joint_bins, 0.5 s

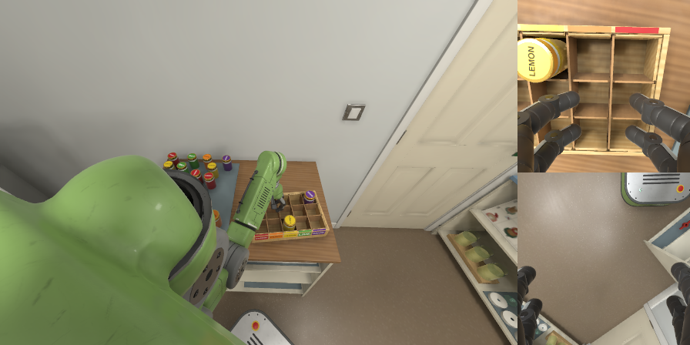R joints 30 -37 92 63 105 165 -15, 379 -370 1065, 0 0 -100, 0 100 0, 126, tips 18 -74 147, 18 74 147, -18 74 147, -18 -74 147. L joints 17 -27 76 62 124 143 64, 438 307 996, 1 -1 -100, -73 68 -1, 47, tips 18 32 147, 18 -31 147, -18 -31 147, -18 31 146. Torso joints 820. Base. Head 42 47. Camera 91 53 1666, 51 46 -73, 67 -74 0

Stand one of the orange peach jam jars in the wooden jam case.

128 129 124 131 127 129 127 255 128 128 128 128 128 128 128 128 128 128 128 128 193 126 134 117 138 115 73 96 128 128 128 128 128 128 128 128 128 128 128 128 130 128 128 128 128 128
